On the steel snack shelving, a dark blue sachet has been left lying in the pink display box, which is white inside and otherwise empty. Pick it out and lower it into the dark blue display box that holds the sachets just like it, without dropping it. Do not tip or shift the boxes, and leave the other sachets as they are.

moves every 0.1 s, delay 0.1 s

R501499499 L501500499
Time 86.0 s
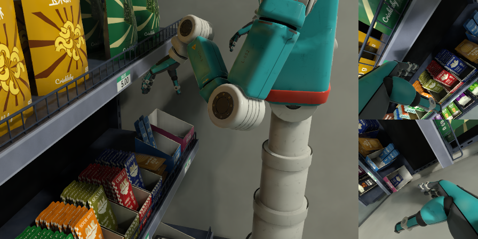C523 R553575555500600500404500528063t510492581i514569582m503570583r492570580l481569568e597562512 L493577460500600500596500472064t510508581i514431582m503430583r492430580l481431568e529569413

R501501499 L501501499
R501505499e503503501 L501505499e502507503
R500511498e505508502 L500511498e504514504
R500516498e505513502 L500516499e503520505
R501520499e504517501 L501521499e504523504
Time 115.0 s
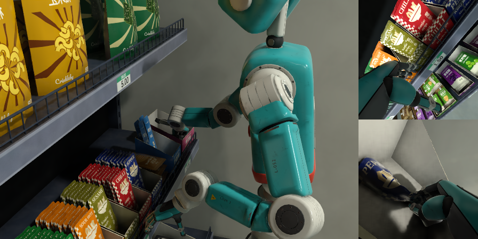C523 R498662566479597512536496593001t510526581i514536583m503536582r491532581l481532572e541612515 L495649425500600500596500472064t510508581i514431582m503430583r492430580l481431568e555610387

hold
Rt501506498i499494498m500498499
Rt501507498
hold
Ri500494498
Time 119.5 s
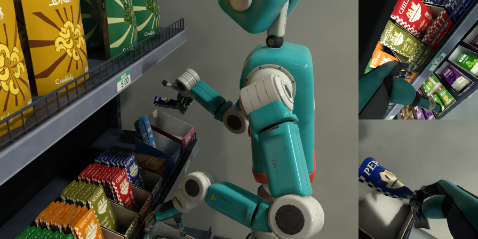C523 R501628564466593515536498593000t512530580i516539584m503536582r491530580l482531572e548616514 L495649425500600500596500472064t510508581i514431582m503430583r492430580l481431568e555610387

hold
Ri497487495
hold
hold
hold
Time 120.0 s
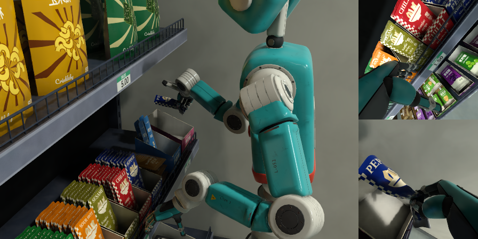C523 R501628564466593515536498593000t512531580i515540584m503536583r491530580l482531572e548616514 L495649425500600500596500472064t510508581i514431582m503430583r492430580l481431568e555610387

hold
hold
hold
hold
hold
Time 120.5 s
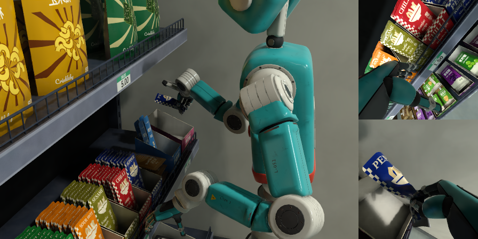C523 R501628564466593515536498593000t512532579i515540584m503536583r491530580l482531572e548616514 L495649425500600500596500472064t510508581i514431582m503430583r492430580l481431568e555610387

hold
hold
hold
hold
hold
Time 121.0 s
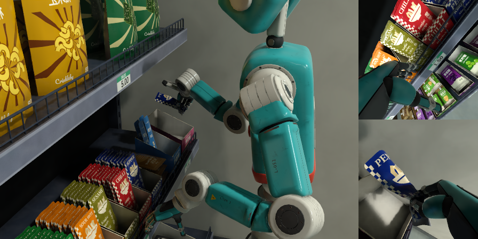C523 R501628564466593515536498593000t512532579i515541584m503536583r491530580l482531572e548616514 L495649425500600500596500472064t510508581i514431582m503430583r492430580l481431568e555610387

hold
hold
hold
hold
hold
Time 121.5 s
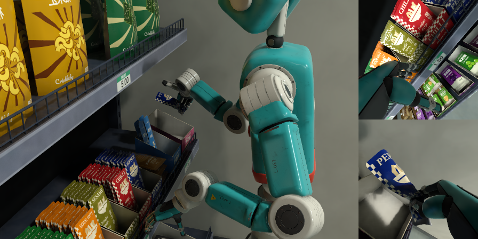C523 R501628564466593515536498593000t512532579i515541584m503535582r491530580l482531572e548616514 L495649425500600500596500472064t510508581i514431582m503430583r492430580l481431568e555610387

hold
hold
hold
hold
hold
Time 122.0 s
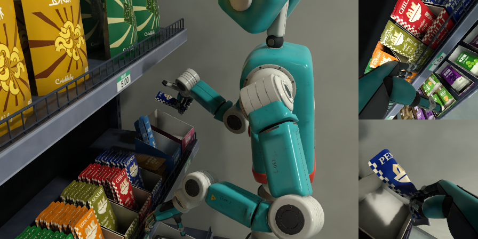C523 R501628564466593515536498593000t512532579i515541584m503535582r491530580l482531572e548616514 L495649425500600500596500472064t510508581i514431582m503430583r492430580l481431568e555610387

hold
hold
hold
hold
hold
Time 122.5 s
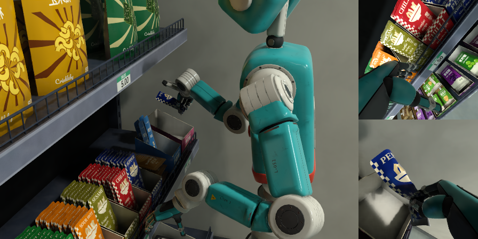C523 R501628564466593515536498593000t513532579i515541584m503535582r491530580l482531572e548616514 L495649425500600500596500472064t510508581i514431582m503430583r492430580l481431568e555610387

hold
hold
hold
hold
hold
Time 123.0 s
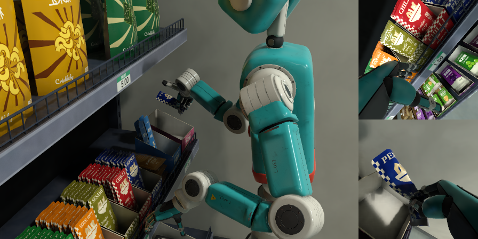C523 R501628564466593515536498593000t513532579i515541585m503534582r491530580l482531572e548616514 L495649425500600500596500472064t510508581i514431582m503430583r492430580l481431568e555610387

hold
hold
hold
hold
hold
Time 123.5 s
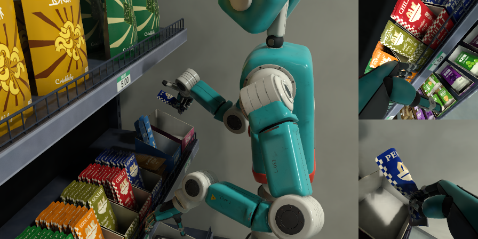C523 R501628564466593515536498593000t513532579i515541585m503534582r491530580l482531572e548616514 L495649425500600500596500472064t510508581i514431582m503430583r492430580l481431568e555610387

hold
hold
hold
hold
hold
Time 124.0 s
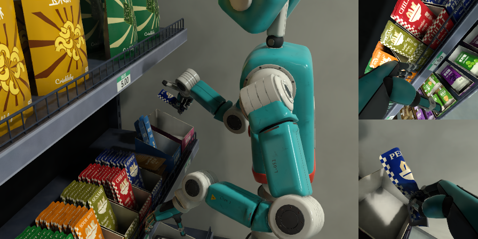C523 R501628564466593515536498593000t513533579i515542585m503534582r491530580l482531572e548616514 L495649425500600500596500472064t510508581i514431582m503430583r492430580l481431568e555610387

hold
hold
hold
hold
Rt498505498
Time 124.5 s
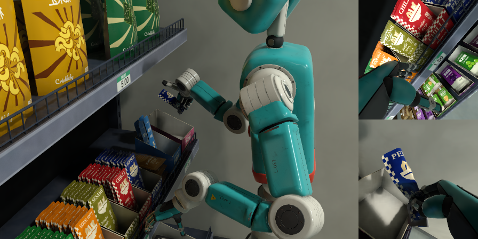C523 R501628564466593515536498593000t513533579i515542585m503533582r491530580l482531572e548616514 L495649425500600500596500472064t510508581i514431582m503430583r492430580l481431568e555610387

hold
hold
hold
hold
hold
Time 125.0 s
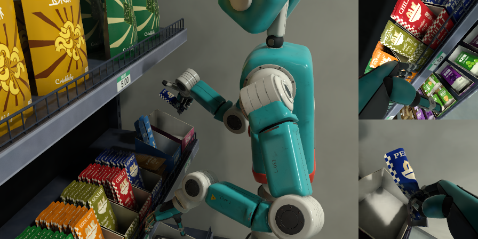C523 R501628564466593515536498593000t513533579i515542585m503533582r491530580l482531572e548616514 L495649425500600500596500472064t510508581i514431582m503430583r492430580l481431568e555610387

R500498493503493500500
R498496486506486499500
R497495479509480498500
R497494475511476497500
R496494472511473497500
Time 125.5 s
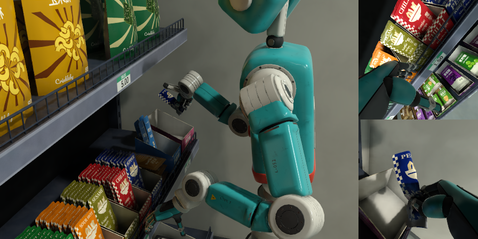C523 R500627560465592516523492597000t513533579i515542585m503533582r491530580l482531572e553618512 L495649425500600500596500472064t510508581i514431582m503430583r492430580l481431568e555610387

R496494472511472498500e525503502
R496493472511473498500
R496493473512473497500
R496494473512473497500
R496494472511473498500
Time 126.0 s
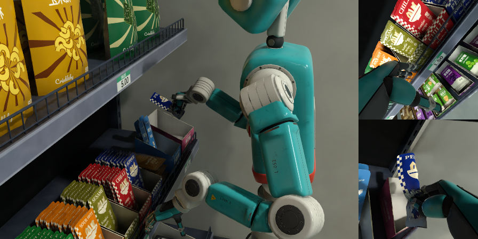C523 R498624544461590517470470590000t514533579i515542585m503532581r491530580l482531572e565620512 L495649425500600500596500472064t510508581i514431582m503430583r492430580l481431568e555610387

R496493472511473498500
R496493473511473497500
R495494473511473497500e509490518
R495494473512473498500e506488520
R495495473513473498500r500499500
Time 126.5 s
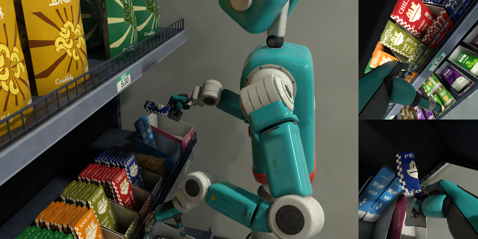C523 R495620530457589515430456557000t514533579i515542585m503532581r491530580l482531572e573617519 L495649425500600500596500472064t510508581i514431582m503430583r492430580l481431568e555610387

R494496473514474498500
R493498473515475498500
R493499473516476499500
R492500473517477499500
R491501473518477500500
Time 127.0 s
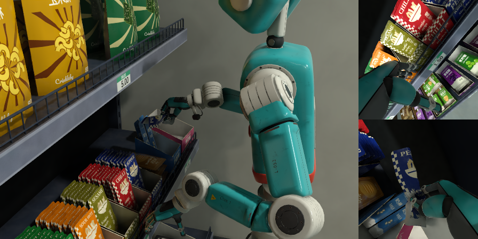C523 R491619515452586518413451506000t514534579i515543585m503532581r491529580l482531572e572612527 L495649425500600500596500472064t510508581i514431582m503430583r492430580l481431568e555610387

R490502474519477500500
R491502474519478500500
R491502474519478500500
R491502474519477500500
R491502474519477500500
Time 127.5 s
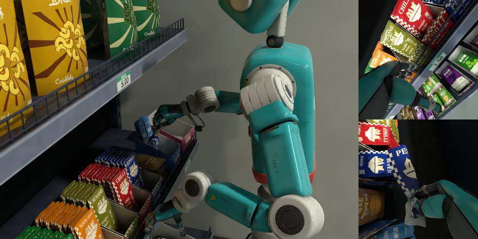C523 R486620501443579525422458454000t514534578i515543585m503531581r491529580l482531572e563609530 L495649425500600500596500472064t510508581i514431582m503430583r492430580l481431568e555610387

R491502474518477500500
R491502474518477500500
R491502475519478500500
R491502476518479500500
R492502477517480500500
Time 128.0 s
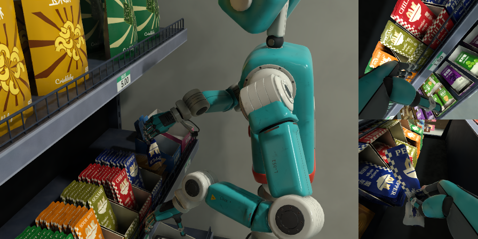C523 R480621488433570525449481416000t514534579i515543585m503531581r491529580l482531572e550605531 L495649425500600500596500472064t510508581i514431582m503430583r492430580l481431568e555610387

R494501482513484500500
R497500488509489500500
R499500494504494500500
hold
Rl500499500
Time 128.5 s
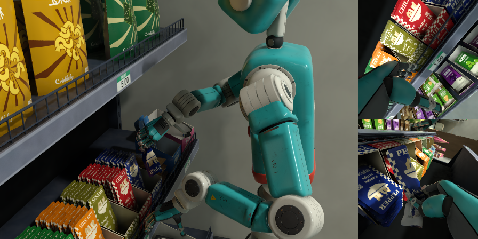C523 R477622480427565521472500404000t515533579i514542585m503531581r491529580l482531572e541602529 L495649425500600500596500472064t510508581i514431582m503430583r492430580l481431568e555610387

Rt497506497
hold
hold
hold
hold
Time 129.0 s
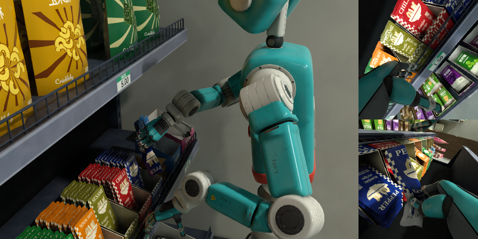C523 R477622479427565521473500404000t515532579i514542585m503531580r491529580l482530572e541602529 L495649425500600500596500472064t510508581i514431582m503430583r492430580l481431568e555610387

hold
hold
hold
hold
hold
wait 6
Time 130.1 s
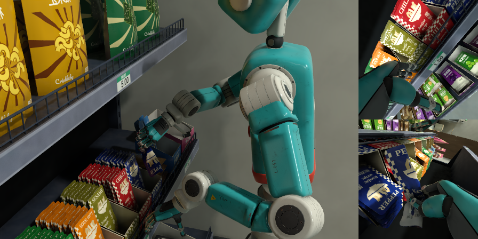C523 R477622479427565521473500404000t515532579i514542584m503530580r491529580l482530572e541602529 L495649425500600500596500472064t510508581i514431582m503430583r492430580l481431568e555610387

hold
hold
hold
hold
hold
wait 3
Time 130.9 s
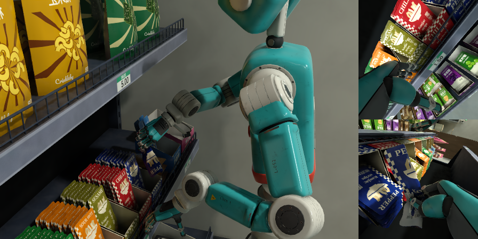C523 R477622479427565521473500404000t515532579i514542585m503530580r491529580l482530572e541602529 L495649425500600500596500472064t510508581i514431582m503430583r492430580l481431568e555610387

hold
hold
hold
hold
hold
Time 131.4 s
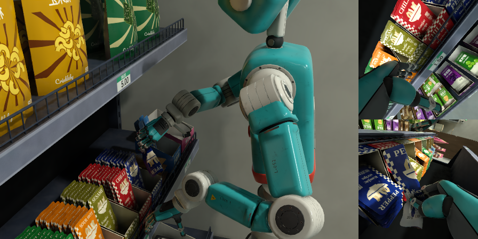C523 R477622479427565521473500404000t515532579i514542585m503530580r491529580l482530572e541602529 L495649425500600500596500472064t510508581i514431582m503430583r492430580l481431568e555610387

hold
hold
hold
hold
hold
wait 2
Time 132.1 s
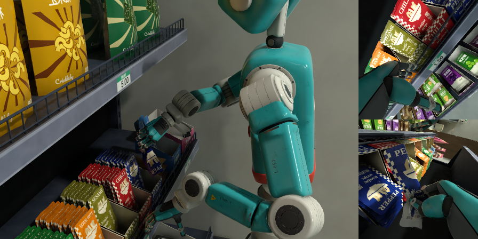C523 R477622479427565521473500404000t515532579i514542585m503530580r491529580l482530572e541602529 L495649425500600500596500472064t510508581i514431582m503430583r492430580l481431568e555610387

hold
hold
hold
hold
hold
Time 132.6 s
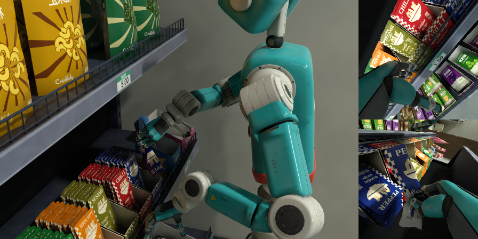C523 R477622479427565521473500404000t515532579i514542585m503530580r491529580l482530572e541602529 L495649425500600500596500472064t510508581i514431582m503430583r492430580l481431568e555610387

hold
hold
hold
hold
hold
hold
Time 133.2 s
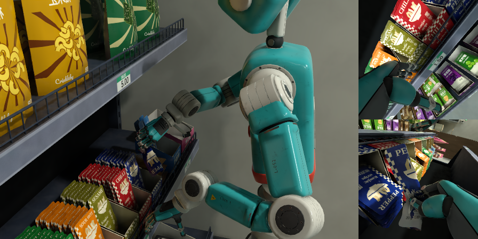C523 R477622479427565521473500404000t515532579i514542584m503530580r491529580l482530572e541602529 L495649425500600500596500472064t510508581i514431582m503430583r492430580l481431568e555610387

hold
hold
hold
hold
hold
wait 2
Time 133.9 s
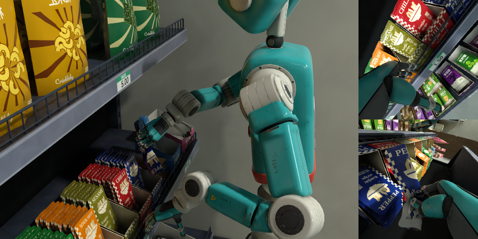C523 R477622479427565521473500404000t515532579i514542584m503530580r491529580l482530572e541602529 L495649425500600500596500472064t510508581i514431582m503430583r492430580l481431568e555610387

hold
hold
hold
hold
hold
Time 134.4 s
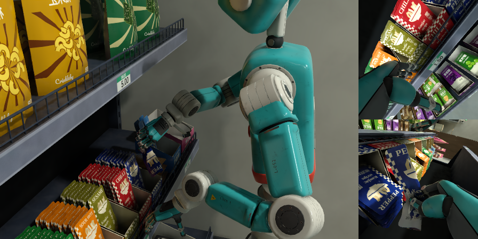C523 R477622479427565521473500404000t515532579i514542585m503530580r491529580l482530572e541602529 L495649425500600500596500472064t510508581i514431582m503430583r492430580l481431568e555610387

hold
hold
hold
hold
hold
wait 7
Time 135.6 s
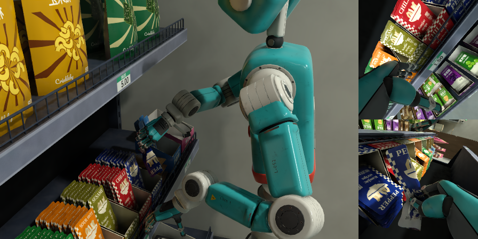C523 R477622479427565521473500404000t515533579i514542585m503530580r491529580l482530572e541602529 L495649425500600500596500472064t510508581i514431582m503430583r492430580l481431568e555610387

hold
hold
hold
hold
hold
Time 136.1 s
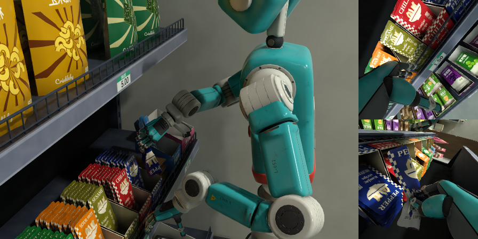C523 R477622479427565521473500404000t515533579i514542585m503530580r491529580l482530572e541602529 L495649425500600500596500472064t510508581i514431582m503430583r492430580l481431568e555610387

hold
hold
hold
hold
hold
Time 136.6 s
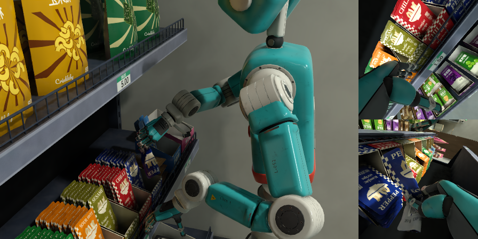C523 R477622479427565521473500404000t516530580i514540584m503532581r491529580l482530572e541602529 L495649425500600500596500472064t510508581i514431582m503430583r492430580l481431568e555610387

hold
hold
hold
hold
hold
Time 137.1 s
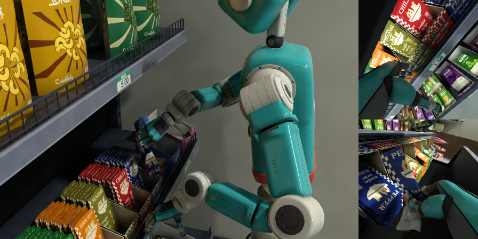C523 R477622479427565521473500404000t515530580i514539584m503532581r491529580l482530572e541602529 L495649425500600500596500472064t510508581i514431582m503430583r492430580l481431568e555610387

hold
hold
hold
hold
hold
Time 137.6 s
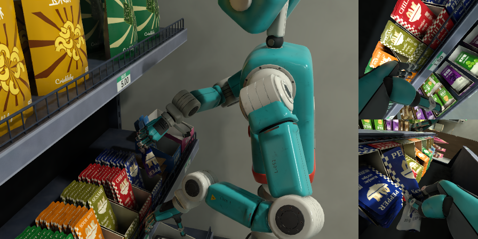C523 R477622479427565521473500404000t515531580i514540584m503532581r491529580l482530572e541602529 L495649425500600500596500472064t510508581i514431582m503430583r492430580l481431568e555610387

hold
hold
R501501500503499503500
R501502500505497507500
R500502501506496508500
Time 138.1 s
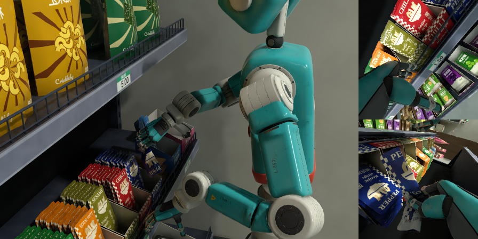C523 R477622479426563521473501404000t514530580i514539584m503532581r491529580l482530572e541602529 L495649425500600500596500472064t510508581i514431582m503430583r492430580l481431568e555610387

R500502501507496508500
R500503501507496509500
R500503501507496509500
R500502501507495509500m500499500
R500502501507495508500
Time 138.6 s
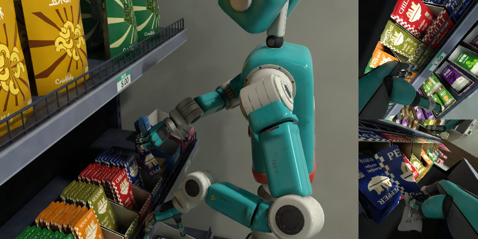C523 R476624480414547522480510402000t514530580i514539584m503533581r491529580l482530572e543603529 L495649425500600500596500472064t510508581i514431582m503430583r492430580l481431568e555610387

R500503501507496508500
R500503501507496509500
R500503501507496509500
R500502501507496509500
R499502501507496508500
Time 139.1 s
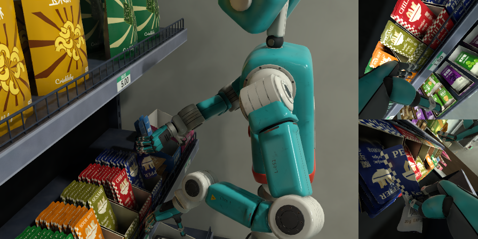C523 R475625480407530520486520403000t513530580i514538584m503533582r491529580l482530572e546605529 L495649425500600500596500472064t510508581i514431582m503430583r492430580l481431568e555610387

R499503501507496508500
R500502501506496508500
R500502501505497506500
R501501501503498503500
R501500500
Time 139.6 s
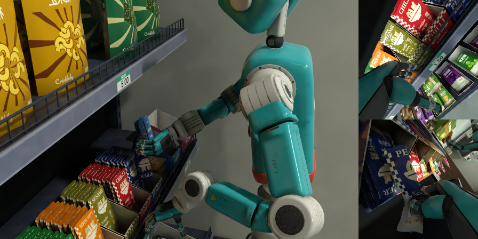C523 R474626481402515516489529405000t513530580i514538584m503533582r491529580l482530572e547606529 L495649425500600500596500472064t510508581i514431582m503430583r492430580l481431568e555610387

hold
hold
hold
hold
hold
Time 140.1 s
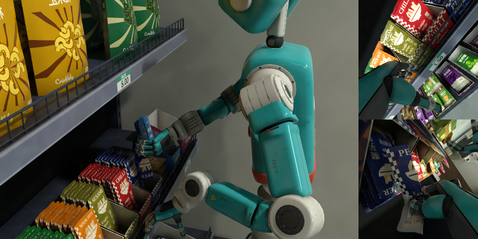C523 R474626481402515516489529405000t513530580i514538584m503533582r491529580l482530572e547606529 L495649425500600500596500472064t510508581i514431582m503430583r492430580l481431568e555610387

hold
hold
hold
hold
hold
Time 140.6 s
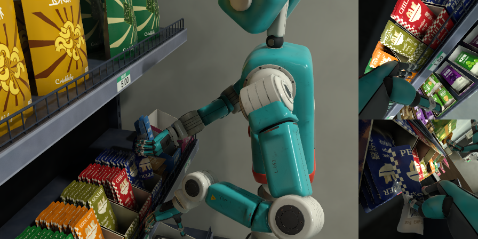C523 R474626481402515516489529405000t513530580i514538584m503534582r491529580l482530572e547606529 L495649425500600500596500472064t510508581i514431582m503430583r492430580l481431568e555610387

hold
hold
hold
hold
hold
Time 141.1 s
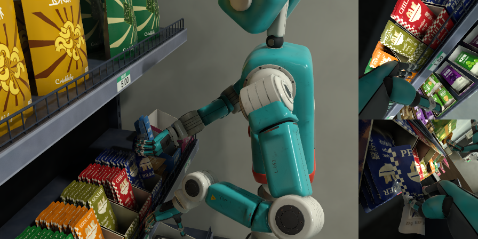C523 R474626481402515516489529405000t513530580i514538584m503535582r491529580l482530572e547606529 L495649425500600500596500472064t510508581i514431582m503430583r492430580l481431568e555610387

hold
R501500500
R501506500
R501513500
R501517499
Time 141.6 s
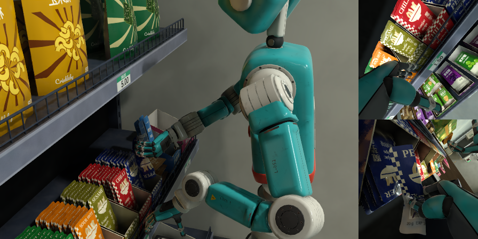C523 R474627481402515516489529405000t512529580i514538584m503535583r491529580l482530572e548607528 L495649425500600500596500472064t510508581i514431582m503430583r492430580l481431568e555610387

R501518499499500500500
R501517499
R502517499
R502517499
R501518500
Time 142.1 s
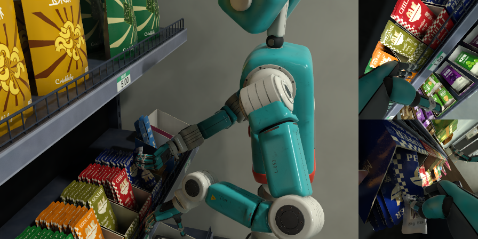C523 R474636480402515515489528405000t511529580i514537584m503536583r491529580l482530572e550612524 L495649425500600500596500472064t510508581i514431582m503430583r492430580l481431568e555610387

R501517500
R501515500
R501509500
hold
hold
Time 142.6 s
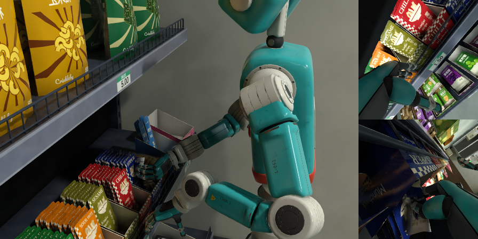C523 R475644480402515516489528405000t508529580i514536583m503537584r491530580l482530572e552615519 L495649425500600500596500472064t510508581i514431582m503430583r492430580l481431568e555610387

Rr501499500
hold
hold
hold
hold
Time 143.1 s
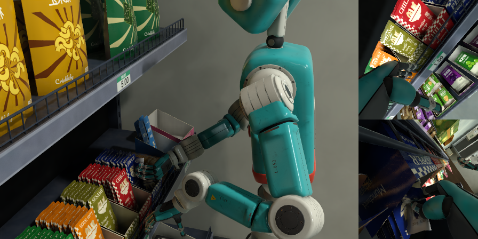C523 R475644480402515516489528405000t508529580i514536583m503538584r491530581l482530572e553615518 L495649425500600500596500472064t510508581i514431582m503430583r492430580l481431568e555610387

hold
hold
hold
hold
hold
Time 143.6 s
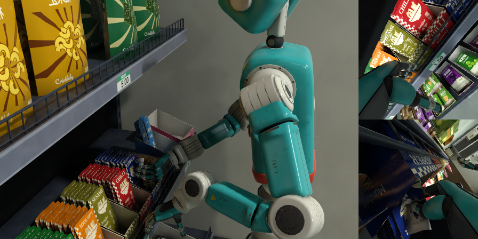C523 R475644480402515516489528405000t507529580i514535583m503538584r491531581l482530572e553615518 L495649425500600500596500472064t510508581i514431582m503430583r492430580l481431568e555610387

hold
hold
hold
hold
hold
hold
